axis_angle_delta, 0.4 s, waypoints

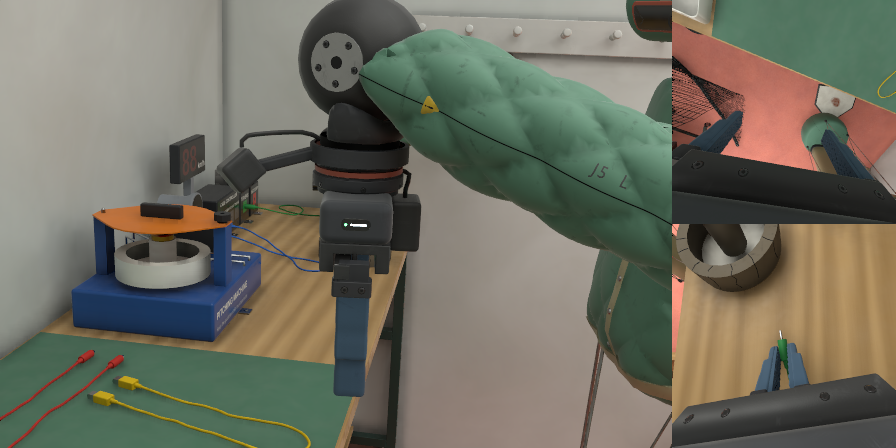R 643 -845 45, -3 50 -87, 100 5 0, 11. L 562 626 333, 0 0 -100, 0 -100 0, 110. Base. Camera 556 1166 572, 4 -96 -26, -100 -5 3

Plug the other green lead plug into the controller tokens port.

right position: 4.0 1.7 1.1; rotation: 0.01 -0.01 -1.00 25.6; gripper: 0.0
left position: -0.1 0.0 0.0; rotation: -0.67 -0.74 0.02 0.1
base: 0.0 0.0 0.1
